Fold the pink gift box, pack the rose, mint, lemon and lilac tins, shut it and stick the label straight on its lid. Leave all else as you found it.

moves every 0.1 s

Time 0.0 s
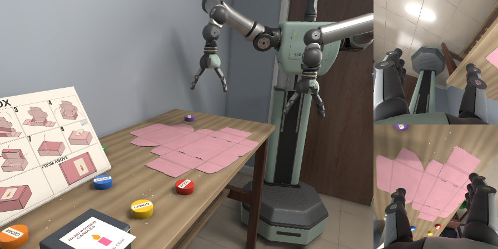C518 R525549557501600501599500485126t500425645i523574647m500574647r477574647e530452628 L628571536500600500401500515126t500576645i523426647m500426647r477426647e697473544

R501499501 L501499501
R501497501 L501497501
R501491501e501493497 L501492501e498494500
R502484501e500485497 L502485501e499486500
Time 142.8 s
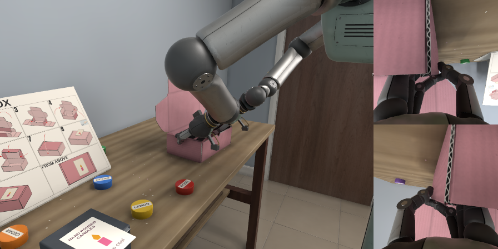C518 R528586529437565542460519410004t500488643i523517644m500510646r477481636e622504558 L496586481440566546432489428004t500511644i523482645m500489647r477516637e500508382

hold
L501517497496501499500t500484493i500504499m500513496r500492506
L501512497495503500500t500475486i500509497m500518493r500496503
L501509497495504501500t500472483i500511496m500520491r500498502
L502506498495504501500
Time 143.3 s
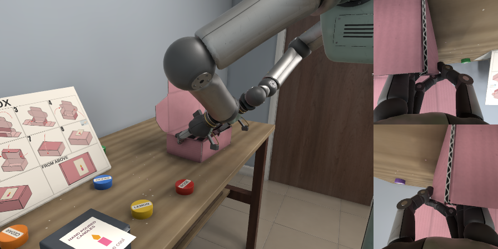C518 R528586529437566542460519410004t500488643i523517644m500510646r477481636e622504558 L496586481441567545430486430004t500510644i523483645m500489648r477516638e499508382

R504514499 L502505498495504501500
L502504499495504502500
R504513499 L502504499496503502500
hold
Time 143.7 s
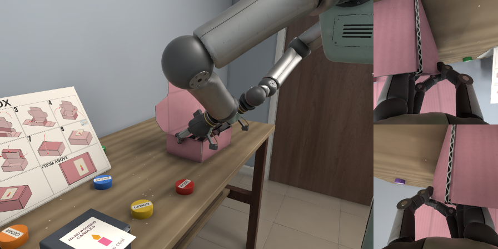C518 R528586529437566542460519410004t500488643i523517644m500510646r477481636e622504559 L495586481441567545428481433004t500509643i523481646m500488648r477517637e499507382

Lt500474484i500513495r500497502
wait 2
L502506499t500478488i500510497m500518493r500494504
L502509499t500482491i500507497m500516494r500492505
L502511498t500485493i500506498m500514495r500491506
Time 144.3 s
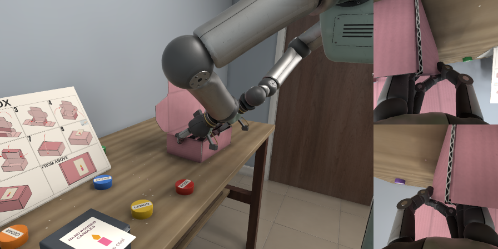C518 R528586529437566542460519410004t500488643i523517644m500510646r477481636e622504558 L495586481441567545428482433004t500510644i523481646m500488648r477517637e499507382

L502514498t500487494i500504499m500513495r500490506
R504514498 L502517498t500488495i500503499m500512496
L502518498t500489495m500511496r500489506
L502519498t500490496i500502499r500488507
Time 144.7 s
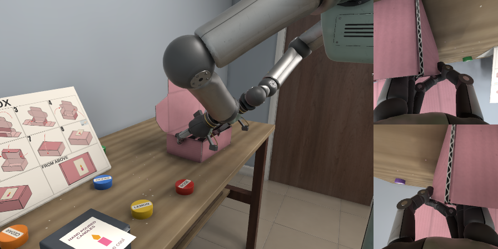C518 R528586529437566542460519410004t500488643i523517644m500510646r477481636e622504558 L496586481441566545428482433004t500511644i523481645m500488648r477518636e499507383

L502520498
R504515498 Lt500490497i500501500m500510497
L502520497m500509497
Lt500491496
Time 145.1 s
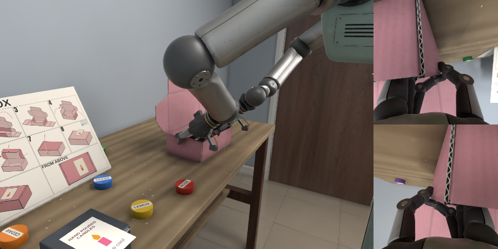C518 R528586529437566542460519410004t500488643i523517644m500510646r477481636e622504558 L496586482441566546428481433005t500511644i523481645m500489647r477518636e499507383

Lt500490496r500486509
hold
Lt500490497
hold
Le499500506
L502520497e493491514
